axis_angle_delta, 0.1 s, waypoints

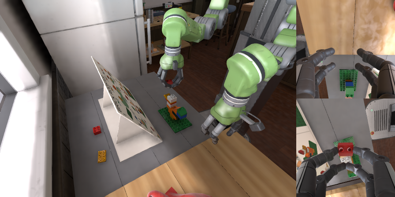R 471 61 166, 0 -3 -100, -99 15 0, 26, tips 19 -20 146, 18 21 146, -18 6 142, -18 -6 141. L 422 342 136, 0 -1 -100, 99 13 0, 46, tips 19 31 147, 18 -31 147, -18 -30 146, -18 30 147. Base. Camera 718 550 559, -20 -72 -66, -95 32 -5

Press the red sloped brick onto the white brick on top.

right position: 0.1 3.6 0.2; rotation: 0.01 0.00 1.00 12.1; gripper: 1.0; thumb: 0.0 1.7 -0.6; index: 0.0 -2.4 -0.9; middle: 0.0 -0.8 -0.4; ring: 0.0 0.7 -0.3
left position: 0.0 0.0 0.0; rotation: 0.91 0.35 0.21 0.3; gripper: 4.7; thumb: 0.0 0.1 0.0; index: 0.0 0.0 0.0; middle: 0.0 0.1 0.0; ring: 0.0 -0.1 -0.1
base: 0.0 0.0 0.0
